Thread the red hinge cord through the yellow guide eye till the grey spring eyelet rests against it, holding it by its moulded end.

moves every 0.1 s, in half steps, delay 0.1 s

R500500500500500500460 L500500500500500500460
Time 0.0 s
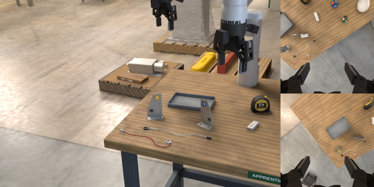C526 R519608622500600500551500414085e598525620 L564612510500600500551500414085e642536500

R499502497500498500460 L496504505501498503460
R494508494500494500460 L493510515504494506460
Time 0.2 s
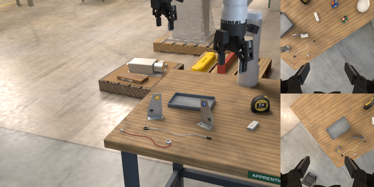C526 R519608622500600500551500414083e598525620 L564613510499600500551501414085e643536500

R486516485500486500460 L485518527507486511500
R479522474500476500461 L476530540511478518464
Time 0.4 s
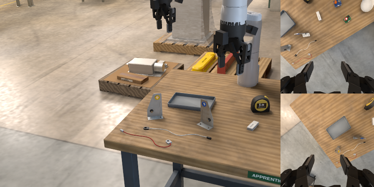C526 R518610621500600500555500417046e596525619 L562615513495600503555505417049e644535500

R476526471500472500500 L473536550511474523500
R475526473500474500500 L471534549511472525500
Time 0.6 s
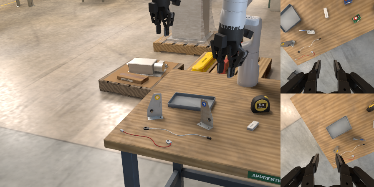C526 R515613617500600500564500423028e593527616 L559619518487599506563513423035e647533501

R475526473500474500500 L473532550511472525500
R476526471500474500500 L473532550509472524500
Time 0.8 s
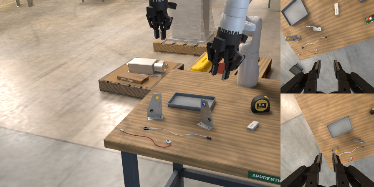C526 R512616614501600500572500430027e590529614 L556623524478597508569521431035e650531503

R476526471499474502500 L473534550509474524500
R475526473499474502500 L472534545506474525500
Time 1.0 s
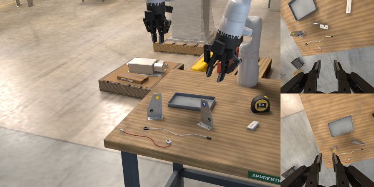C526 R510619611500600500578500438027e588530613 L553627529469595508574529439035e651530506

R477526473500476500500 L473532544504472525500
R479524474500478500500 L475528549505474523500e511494556
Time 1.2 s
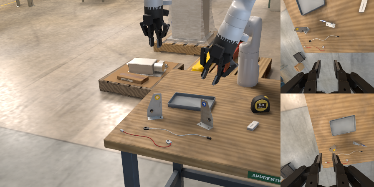C526 R507622608501600501584500446027e585532611 L550631534460591506577537448035e652529510

R479522474497476501500 L475530542503474522500e509496575
R479522476499476502500 L476530540502474524500e508502589
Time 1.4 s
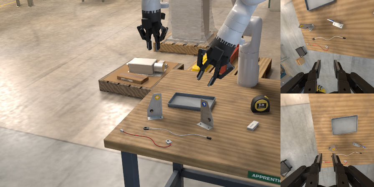C526 R505625605500600500589500454027e582534610 L547634539453588503579544456035e653529518

R478520478499480502500 L478528541501476522500e507508597
R482522477500480500500 L479524537500478519500e507514604
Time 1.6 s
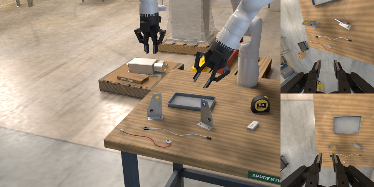C526 R503627602500600500592500461027e580535608 L544637543446584499579550464035e653530528

R481520481500480500500 L479524537500478519500e509524613
R482520477498480499500 L479524537499478521500e512534622
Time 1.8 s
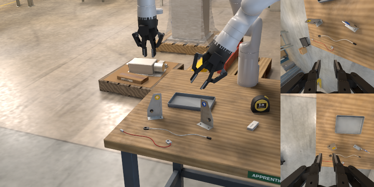C526 R500629600500600500595500469027e578537607 L542640547441580495578556471035e654532539

R480522477500478500500 L477526543499478521500
R477524473499476502500 L474526546499478523500
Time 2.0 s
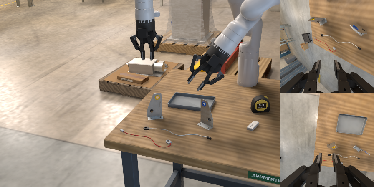C526 R498632598501600500597500477027e575539606 L540643551436576490576561478035e655536552

R476526471499476502500 L470526551499480523500
R470530469500470500500 L464530562498480525500
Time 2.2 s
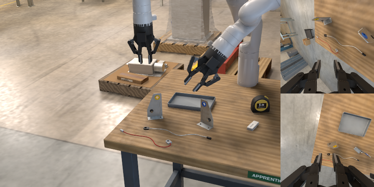C526 R495634594500600500599500486027e572541605 L536646557431571485572567484035e656544566

R468536462500464500500 L459534573499480529500
R465540459500462500500 L457536583500482532500
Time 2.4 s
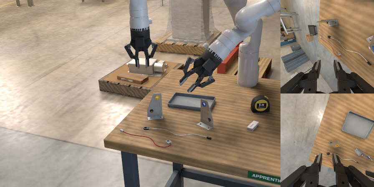C526 R492638590501600501600499500027e568545603 L532650564426564479567574490035e657556582

R464540456499460502500 L453532583500482532500
R463542458499460502500 L454534581500482532500
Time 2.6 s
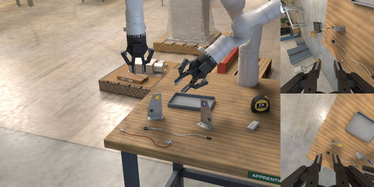C526 R488643585500600501599499516027e563550601 L527653573421555474558581495035e660573595

R462542458497462501500 L457536583500484532500
R464544463498466499500 L459534577499486529500
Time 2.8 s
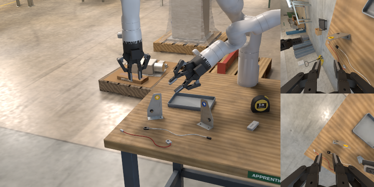C526 R484648580500600500595500531027e559555600 L522657582417546469549587499035e661591605

R467544466500470500500 L462532569497486527500
R469546466499474502500 L466534558497488522500
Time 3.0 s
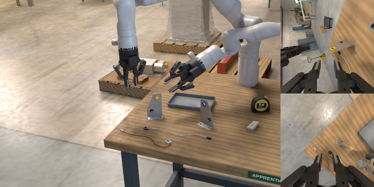C526 R480653577501600501591499542027e554560599 L517660589415538464540592501035e660608608

R468548468499476502500 L468534546496490518500
R466552470499478502500 L466530533497490516500
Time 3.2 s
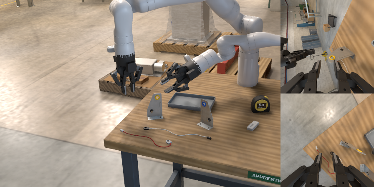C526 R477658573500600501586499550027e550566598 L514664595414532460534594502035e657620607

R465558465497476501500 L468530521498492512500
R464564463498474499500 L472530514499496508500
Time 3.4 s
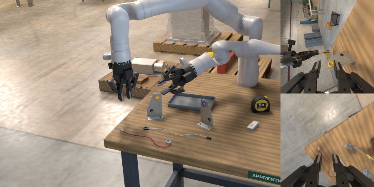C526 R473664569500600500581500558027e545573597 L510667598414528457530596502035e650628604

R469566466500478500500 L477520505
R479562468499482502500 L487514502499500502500
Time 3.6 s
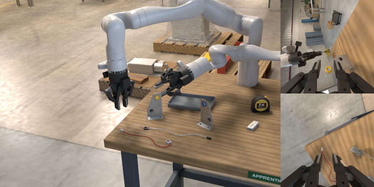C526 R469672566501600501576499565027e540582596 L508670598414526456528596502035e646631601

R491552470499488502500 L493504502
R498542480499494502500
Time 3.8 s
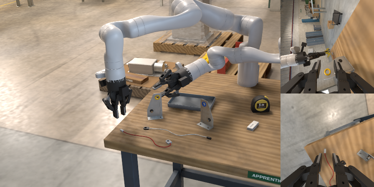C526 R468678562501600501572499569027e538588595 L507671599414525456527596502035e645633600

R503530486497496501500
R503516491
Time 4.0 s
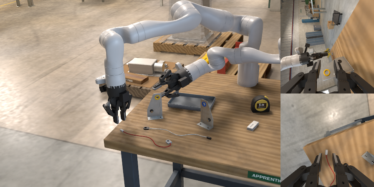C526 R468681561500600500571500570027e538590594 L507671598414525456527596502035e645633600

R503506497
hold
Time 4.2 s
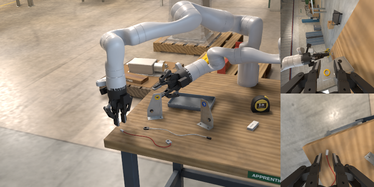C526 R469682560500600500571500570027e539590594 L507671598414525456527596502035e645632600

R501498498
hold
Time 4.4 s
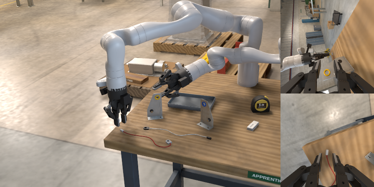C526 R469682560500600500571500570027e539589594 L507671598414525456527596502035e645632600

hold
R501504498500502500500
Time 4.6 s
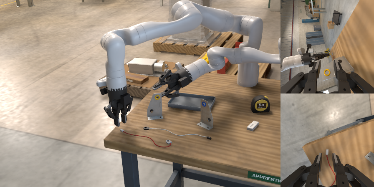C526 R469682560500600500571500570027e539589594 L507671598414525456527596502035e645632600

R503508497500504500500
R506518494500506500500
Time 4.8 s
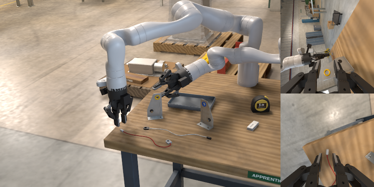C526 R469683560500600500572500569027e539589593 L507671598414525456527596502035e645632600

R508524490500508500500
R508526488500508500500
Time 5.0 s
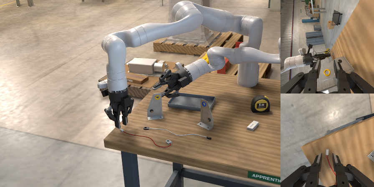C526 R470686559500600500574500567027e540590592 L507671598414525456527596502035e645632600

R508522490500508500500
R506516494500506500500
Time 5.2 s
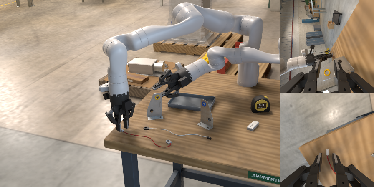C526 R471688557500600500576500564027e540591591 L507671598414525456527596502035e645632600

R504512495500504500500
hold
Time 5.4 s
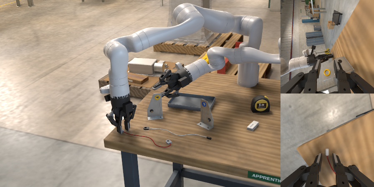C526 R471690557500600500577500563027e540592591 L507671598414525456527596502035e645632600

hold
hold
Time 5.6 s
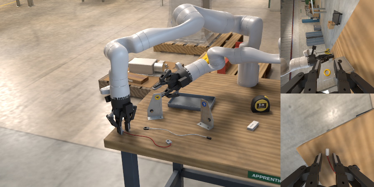C526 R471690557500600500578500563027e540592591 L507671598414525456527596502035e645632600

R500500500500500500472
hold
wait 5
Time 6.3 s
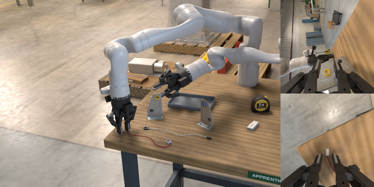C526 R471690557500600500578500563016e540592591 L507671598414525456527596502035e645632600

hold
R500498500
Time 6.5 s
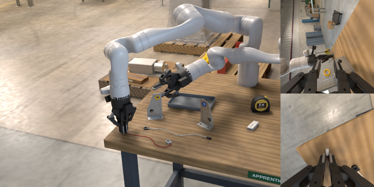C526 R471690557500600500578500563007e540592591 L507671598414525456527596502035e645632600

R500492500
R502482501
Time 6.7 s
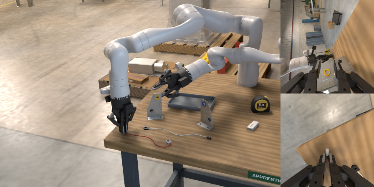C526 R472690557500600500578500563007e540592591 L507671598414525456527596502035e645632600

R509466499500502500500
R516452497500504500500
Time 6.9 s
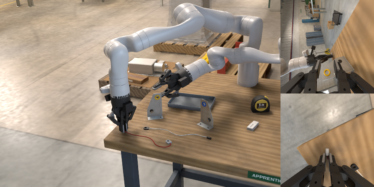C526 R472687557500600500578500563007e541589591 L507671598414525456527596502035e645632600

R525434494500506500500
R534422494503508499500e537446491
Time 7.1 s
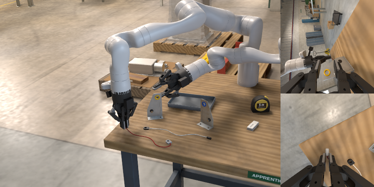C526 R474681556500600499579501561007e545583590 L507671598414525456527596502035e645632600

R542414495503510499500e546440490
R549410491501510498500
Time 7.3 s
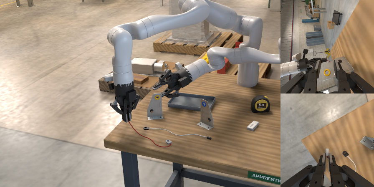C526 R478672556500600500581500559007e550576589 L507671598414525456527596502035e645633600

R551410494500512500500
R553410493503512499500
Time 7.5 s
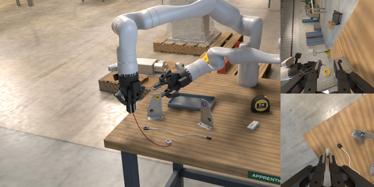C526 R484662555500600499583501555007e555568589 L507671598414525456527596502035e645633600

R553408493503512499500
R551408492501512498500
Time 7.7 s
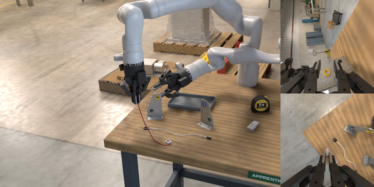C526 R490652554500600500586500551007e561562590 L507671598414525456527596502035e645633600

R551410492501512498500
R553412493501510498500
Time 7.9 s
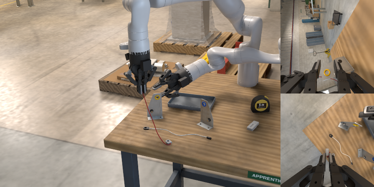C526 R495641553500600500588500547007e566557591 L507671598414525456527596502035e645633600

R554414495500512500500
R556424504500514500500
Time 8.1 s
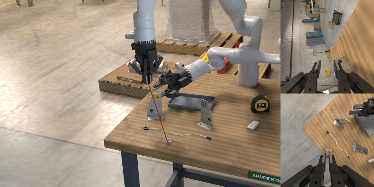C526 R501631552500600499590501543007e571551593 L507671598414525456527596502035e645633600

R561440512501514498500
R566456522503514499500
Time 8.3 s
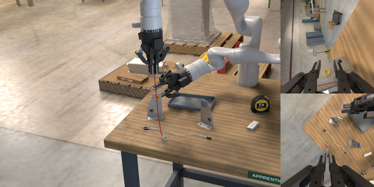C526 R508623553500600499593501538007e577546595 L507671598414525456527596502035e645633600

R566480535503514499500
R564500543500516500500
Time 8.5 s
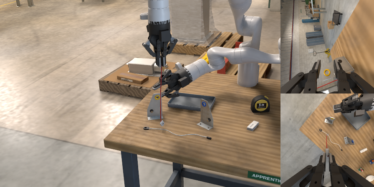C526 R515619556500600500594500533007e585540598 L507671598414525456527596502035e645633600

R549524544500516500500
R530542537502514501500e538480513
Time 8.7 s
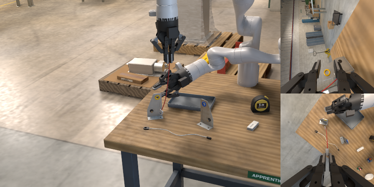C526 R522621561500600499596500526007e591535602 L507671598414525456527596502035e645633600

R506564534503512499500e511500493
R487576525500510500500
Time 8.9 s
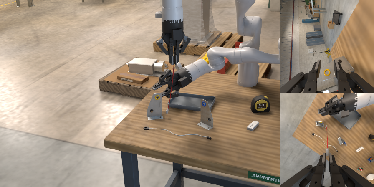C526 R524626565500600500598500522007e593535601 L507671598414525456527596502035e645632600

R471586522500510500500
R463592517500508500500
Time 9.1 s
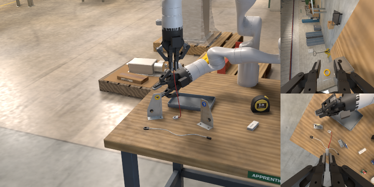C526 R522636568500600500598500518007e590537599 L507671598414525456527596502035e645632600

R458594518500508500500
R459592516500508500500
